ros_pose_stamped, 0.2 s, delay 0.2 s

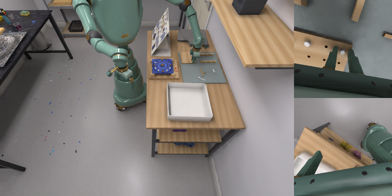R 598 -153 1058, 0 0 -100, -89 -45 0, 110. L 398 536 833, -1 0 -100, 93 -37 -1, 26. Base. Camera 1249 -270 1797, -54 22 -82, 39 92 -2
right_pose: {position: {x: 0.5984, y: -0.1530, z: 1.0583}, orientation: {x: 0.851, y: -0.525, z: 0.002, w: 0.001}}
right_gripper: {position: 0.1100}
left_pose: {position: {x: 0.3979, y: 0.5356, z: 0.8333}, orientation: {x: -0.829, y: -0.559, z: 0.006, w: 0.003}}
left_gripper: {position: 0.0258}
base: {forward: 0.0000, left: 0.0000, turn_left: 0.000}

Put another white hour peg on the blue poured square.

right_pose: {position: {x: 0.5984, y: -0.1531, z: 1.0583}, orientation: {x: 0.851, y: -0.526, z: 0.002, w: 0.002}}
left_pose: {position: {x: 0.3984, y: 0.5357, z: 0.8327}, orientation: {x: -0.829, y: -0.559, z: 0.005, w: 0.003}}
left_gripper: {position: 0.0058}
base: {forward: 0.0000, left: 0.0001, turn_left: 0.000}
